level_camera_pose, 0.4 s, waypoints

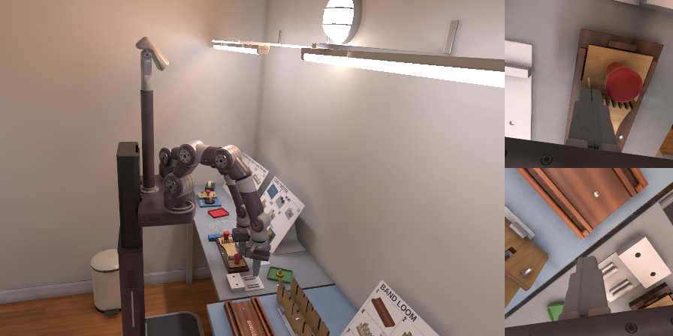R 77 850 1200, 0 100 0, -98 0 22, 0. L 16 929 1461, 0 100 1, -96 0 -29, 0. Base. Camera 992, 2 32 95, 100 -7 0
R519712550500600500402500522000 L504732615500600501404500471000 B500500500

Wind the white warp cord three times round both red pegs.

L508733600499600500403500477000
